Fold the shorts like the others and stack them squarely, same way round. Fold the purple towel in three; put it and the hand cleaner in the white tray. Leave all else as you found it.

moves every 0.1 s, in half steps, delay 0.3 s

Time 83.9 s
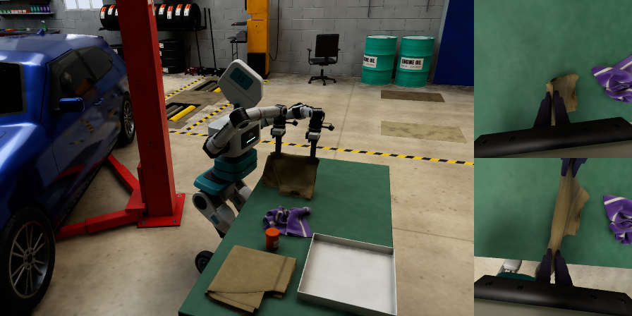C525 R550716711496599489467488406008e498640667 L594716693496599489468488406008e588668772

hold
hold
hold
hold
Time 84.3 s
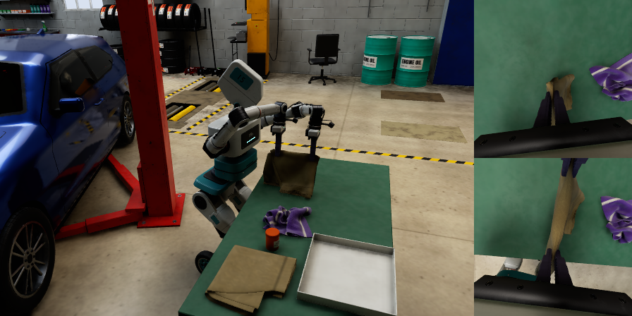C525 R550712711496599489467488406008e497640667 L594712693496599489467488406008e587667772

R498498501 L501498502
R498488501e498486501 L501488502e500482504
R500470500e500470500 L500472500e500466504
R500458500e500460500 L500456500e501458502
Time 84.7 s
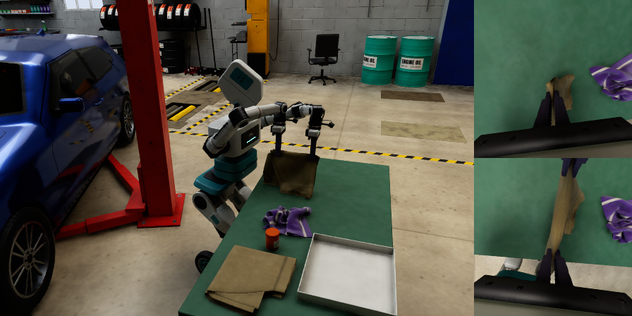C525 R550712711496599489467488406008e498640667 L594712693496599489467488406008e587667772

R498450501e498456501 L500448500e497454499
R498448501e497456502 L502448499e497454499
R500452500e498458501 L500452500e498456501
R500460500e500460500 L499458498e501460502
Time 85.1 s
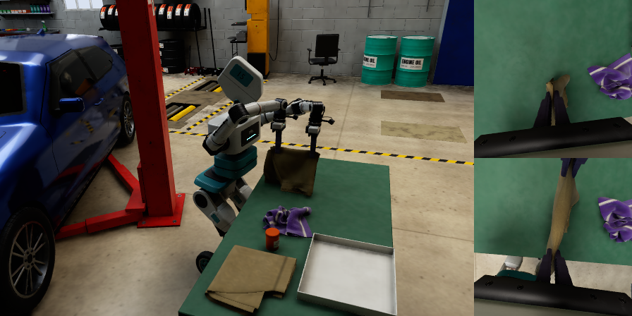C525 R550707711496599489467488406008e497634667 L594707693496599489467488406008e587661772

R500460500e500460500 L500460500e501460502
R500462500e500460500 L500462500e501460502
R498466501e502462499 L500466500e504462502
R498478501e503468498 L500478500e505470504
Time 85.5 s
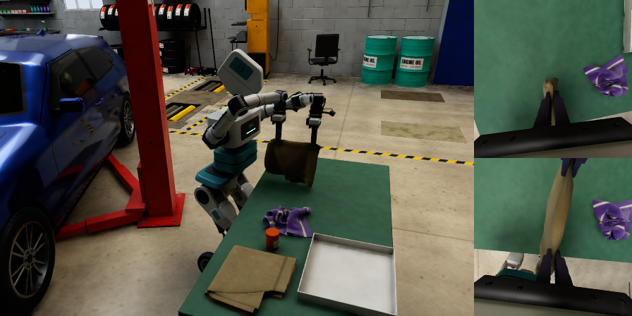C525 R550696711496599489467488406008e497624667 L594696693496599489468488406008e587651772

hold
hold
hold
hold
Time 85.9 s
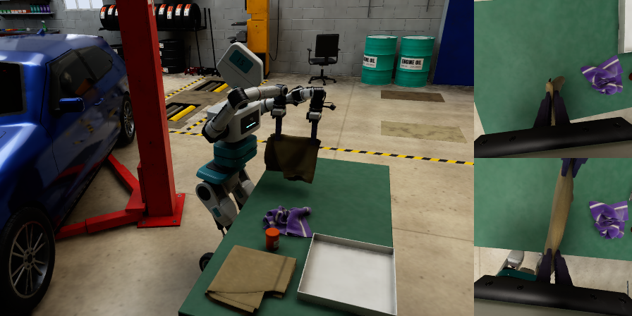C525 R549688711496599489467488406008e497616667 L594688693496599489467488406008e587643772

hold
hold
hold
hold
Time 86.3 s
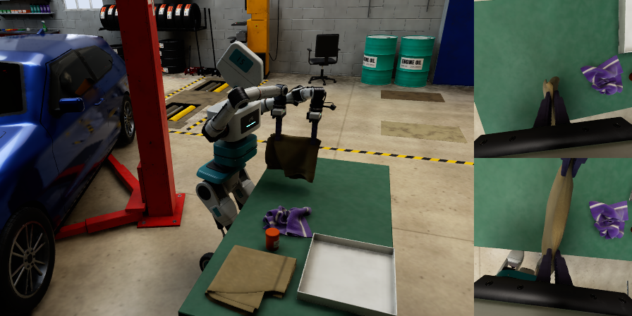C525 R549688711496599489467488406008e497616667 L594689693496599489467488406008e587643772

hold
hold
hold
hold
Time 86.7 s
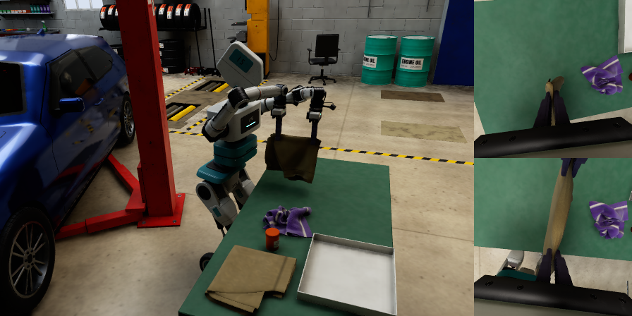C525 R549688711496599489467488406008e497616667 L594688693496599489467488406008e587643772

hold
hold
hold
hold
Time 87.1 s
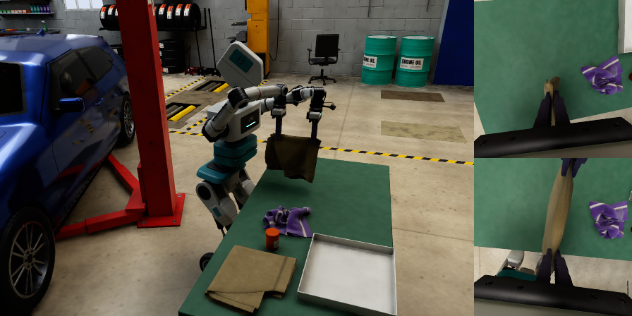C525 R549688711496599489467488406008e497616667 L594688693496599489467488406008e587643772

hold
hold
hold
hold
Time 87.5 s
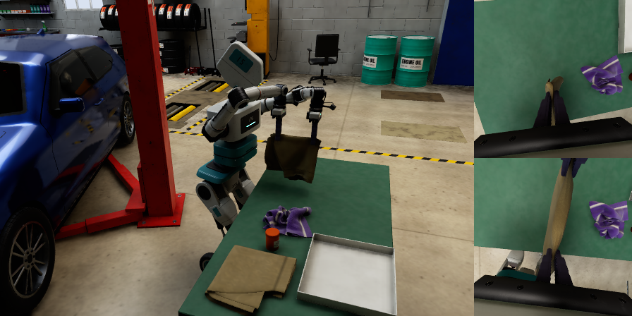C525 R549688711496599489467488406008e497616667 L594688693496599489467488406008e587643772

hold
hold
hold
hold
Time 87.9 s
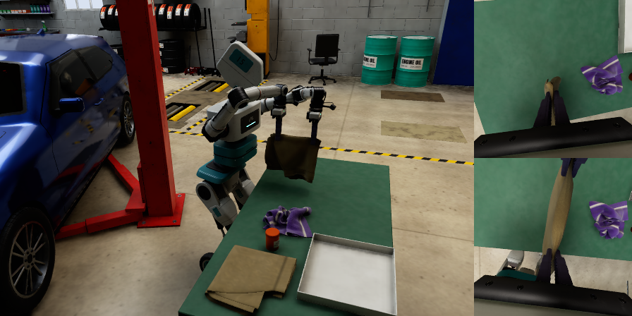C525 R549688711496599489467488406008e497616667 L594688693496599489467488406008e587643772

hold
hold
hold
hold
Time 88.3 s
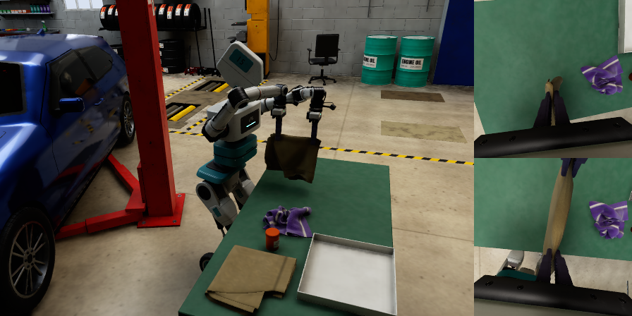C525 R549688711496599489467488406008e497616667 L594688693496599489467488406008e587643772

hold
hold
hold
hold
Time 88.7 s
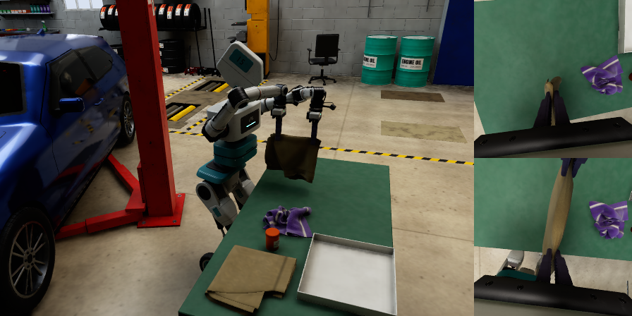C525 R549688711496599489467488406008e497616667 L594688693496599489467488406008e587643772

R500498496500494500500 L503496505498494501500
R497496490498486501500 L504494511497486499500
R495494484498476501500 L508492518497478499500
R496494477497468499500 L511492526498472501500
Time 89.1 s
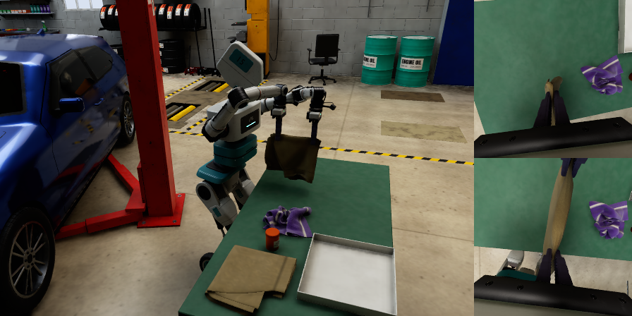C525 R549688711496599489467488406008e497616667 L594688693496599489467488406008e587643772

R496492474497464499500 L509490532497466502500
R498490473498464501500 L509490534497462499500
R500490472498462501500 L506490534497462499500
R503492470497462499500 L503490533498462501500e506486538
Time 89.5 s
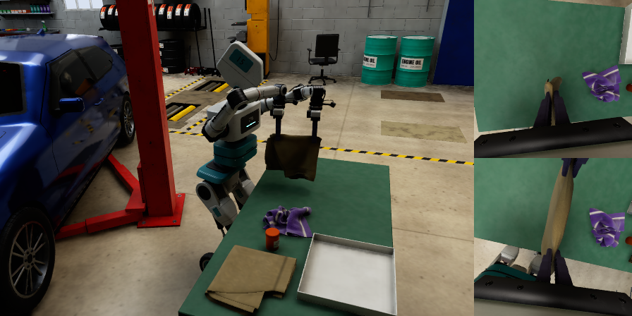C525 R549687707498599487484487402008e496617664 L596687697498599487483486402008e590642778

R506490471496462500500 L502490534498462501500e504482537
R507490473497462502500 L500490535498462501500
R510492473497462499500 L497492534498462501500
R511496472497462499500 L494496534500462500500
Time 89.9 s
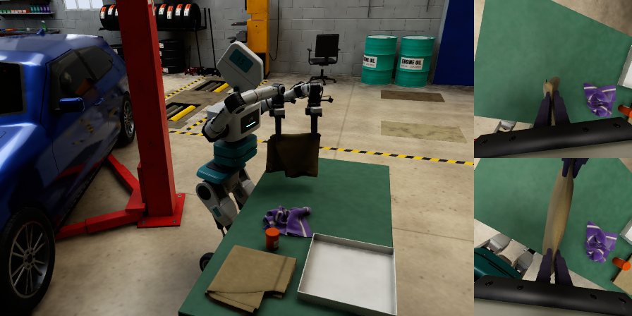C525 R549685702502599486509485401008e493620659 L597685704502599484508484402008e593640787

R514500473497464499500 L492498533499462498500
R517500474497464499500e491512485 L491498531497462499500
R518500475497462499500 L488500530498462501500
R521498476497462499500 L487500529500462500500e493482523
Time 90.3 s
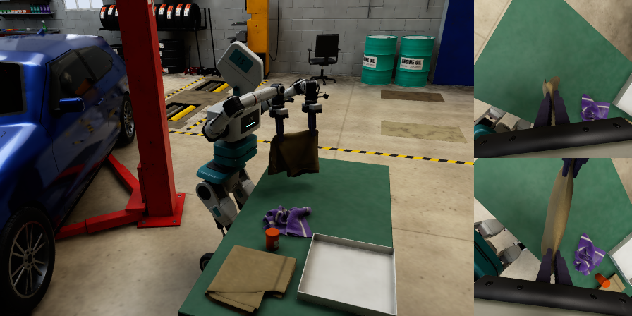C525 R551684695507599485540483410008e492623654 L596684712507598484539482410008e593637795

R523498477499462498500 L486498527499462498500
R523500480499462498500 L483498526499464498500
R520500483496468498500 L484500521499468498500
R518500487496474498500 L487500517500474500500
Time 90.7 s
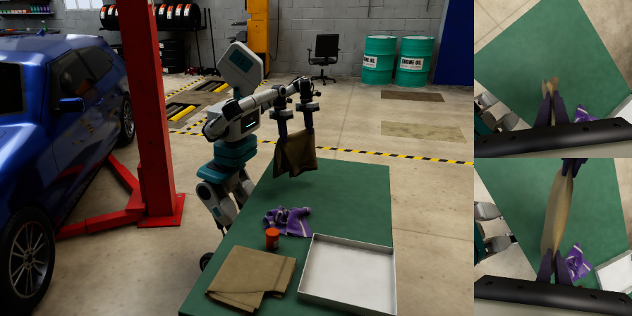C525 R556684689512598486564481425008e491627651 L593684719513598485564480425008e593634802

R512498493499482498500 L491498512500482500500
R509498495500490500500 L494498506500488500500
R503500498500494500500
L499500503500498500500
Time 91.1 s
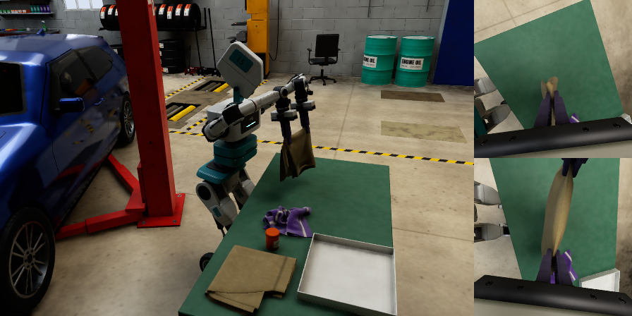C525 R561684685517598488580479444008e491631648 L590684723518598488579479443008e591632804

R500498500
hold
hold
hold
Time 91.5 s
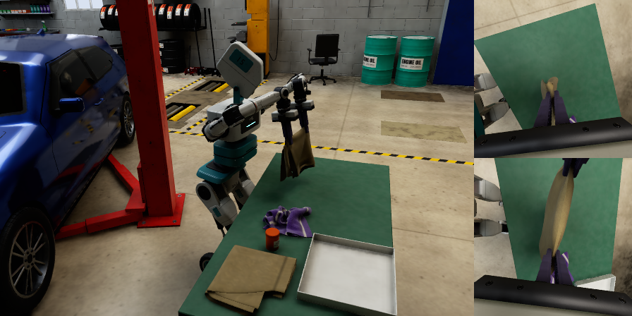C525 R562684685518598489583479448008e491631647 L589684724518598489582479447008e591631804

hold
hold
B497500493
B490500479
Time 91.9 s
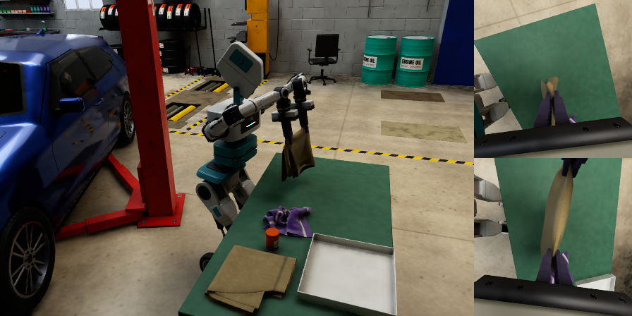C525 R562684685518598489583479448008e491631647 L589684724518598489582479447008e591631805

L497498499 B483501463
R495498499 L495496499 B477501450
B472501441
R497500499 B469502435
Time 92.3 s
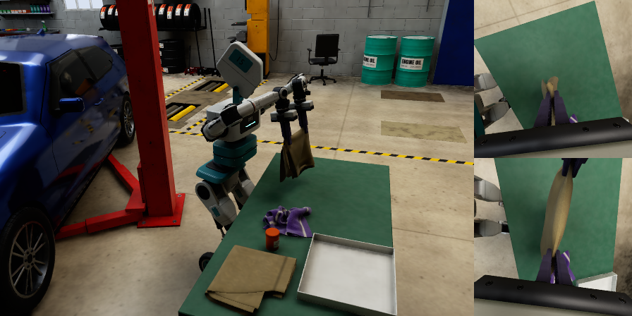C525 R560684684517598489582479447008e486631648 L588684723518598488581479446008e591631802

L498498501 B468502432
R498498501 B469502433
B472502439
B477501449
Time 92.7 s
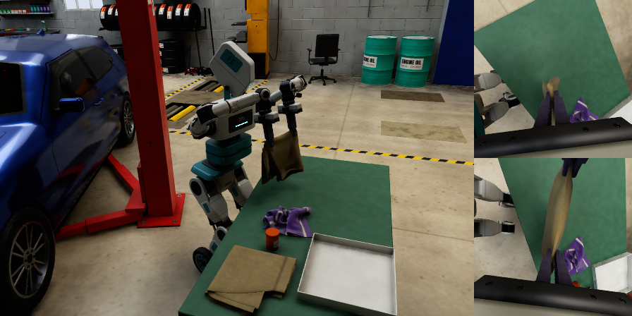C525 R533684678515598486571479432008e456631656 L568684711516598486570479432008e586631790

L503500501 B483501462
R502500499 B490500477
R504500500 B496500490
L504500500 B500500494
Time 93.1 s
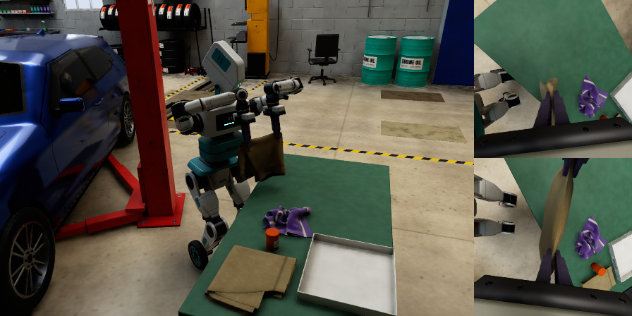C525 R508684678513598484558479421008e426631671 L548683705513598483557479421008e579631777

L503500501 B502500487
B502500476
B502500466
B503500458
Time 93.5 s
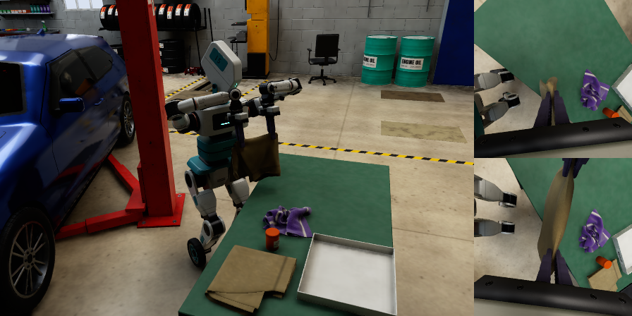C525 R500684679512598483553479418008e420631675 L541684702512598482552479417008e577631774

R497500499 B503500450
R497500499500502500500 L499500498 B504500443
B504499437
B505499431
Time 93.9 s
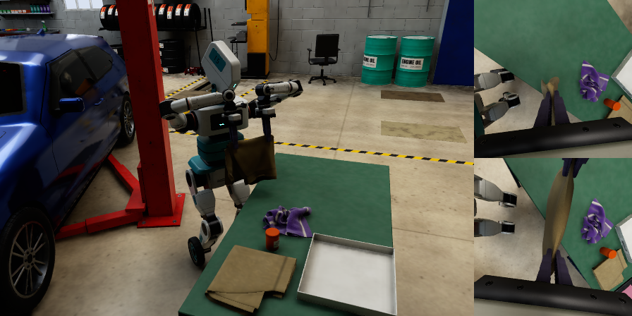C525 R492684675510598482546479414008e410631679 L535684696510598481545479413008e577631762

B505500427
B505500424
B505500422
L498498501 B505499422
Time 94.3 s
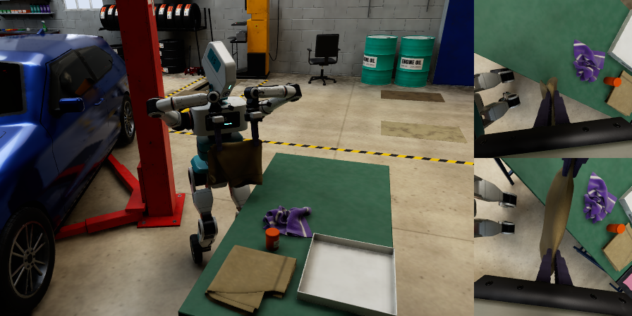C525 R469684669506598480526479406008e391631689 L515684680506598480526479406008e571631738

L498498501500502500500 B506499422
R498498501 B506500424
B505500427
B504500431
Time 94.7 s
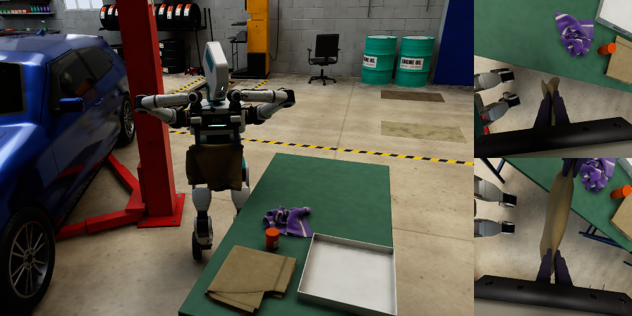C525 R445684669502598479506479402008e371631707 L493684669502598479506479402008e557631711

B504500435
R500500500 B504500441
L502500499 B504499449
B503499457
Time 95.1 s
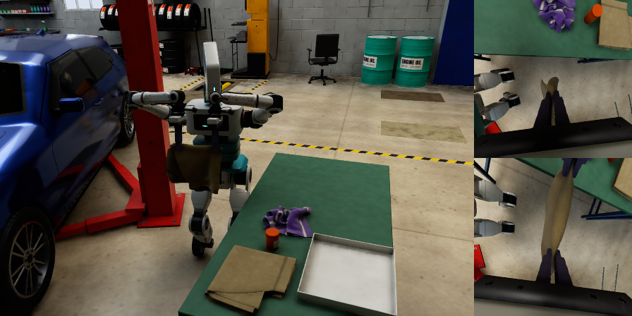C525 R417684675496598480480479404008e357631728 L464684663496598479480479404008e539631689

B503500464
R502498499 L503498501 B502501473
B501500483
L504498500 B500500493
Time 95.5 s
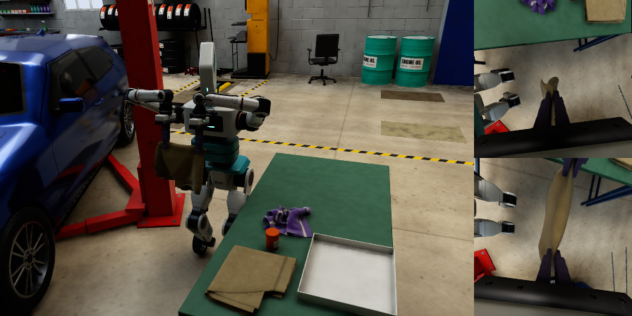C525 R402684681493598480466479408008e350631744 L446684663493598480466479408008e523631676

B502500499
B507500500
L501500497500500500500 B513500500
R499502498 B518500500
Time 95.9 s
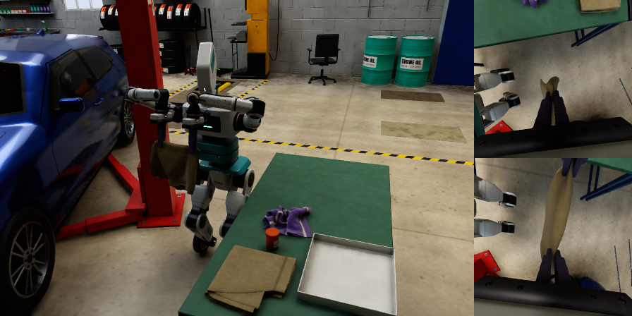C525 R395684685492598481460479411008e349631750 L438684663492598481459479411008e518631672

B523500500
B528500500
B534500500
B539500500
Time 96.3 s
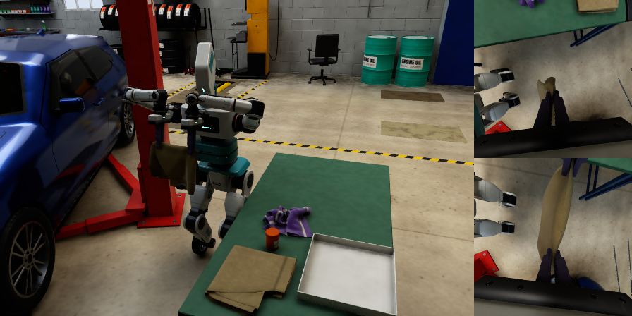C525 R393684680492598481460479411008e347631745 L436683659491598480459479411008e516631668

B543500500
B547500500
B551500500
B555500500
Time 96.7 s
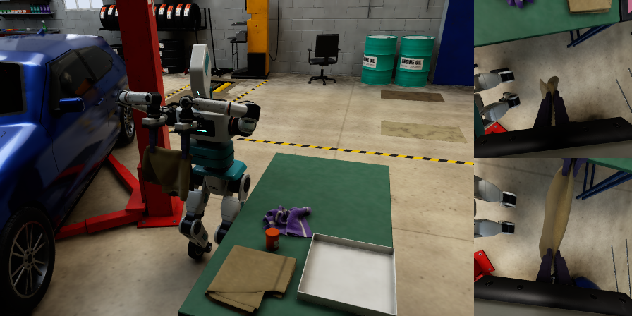C525 R387684667492598481460479411008e340631732 L430684645491598480459479411008e510631654

B558500500
B561500500
L500500500 B564500500
B566500500
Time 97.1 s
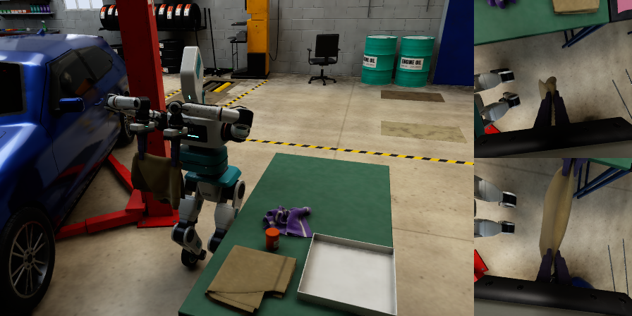C525 R378684646492598481460479411008e331631711 L421684625491598480459479411008e501631634

B568500500
B570500500
B571500500
B572500500
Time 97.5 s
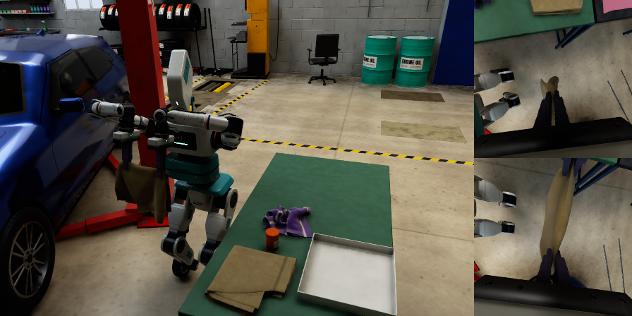C525 R366684620492598481460479411008e319631685 L409684599491598481459479411008e489631608

B572500500
B572500500
B571500500
B570500500
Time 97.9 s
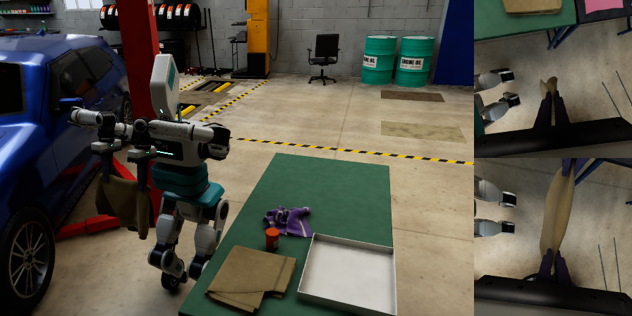C525 R355684595492598481460479411008e306631656 L398684573491598481459479411008e476631579

B568500500
B567500500
B565500500
B562500500
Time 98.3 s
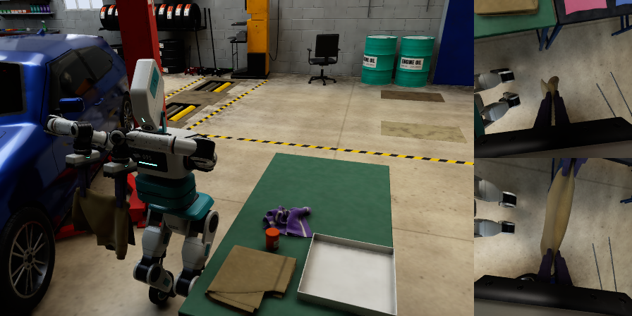C525 R342684565492598481460479411008e293631627 L384684544491598481459479411008e462631550

B559500500
B555499500
B552499500
B548500500
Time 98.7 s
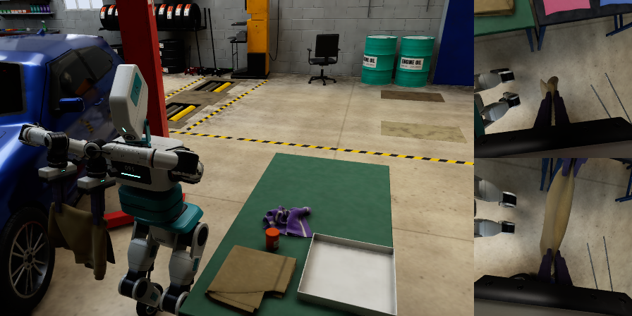C525 R328684535492598481460479411008e281631600 L371684514492598481459479411008e450631523

B544501500
B539500500
B534500500
B529500500
